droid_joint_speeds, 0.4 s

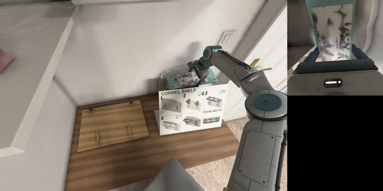R joints -14 64 60 55 -51 69 -94, 621 452 216, 11 22 -97, 44 87 24, 106. Torso joints 536. Base. Head 50 50. Camera -27 209 762, 41 49 -77, 76 -65 0

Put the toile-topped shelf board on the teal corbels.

[-0.08, 0.08, -0.05, -0.05, -0.02, -0.05, 0.03, 0.13, 0.000, 0.000, 0.000, 0.000, 0.00, 0.00]
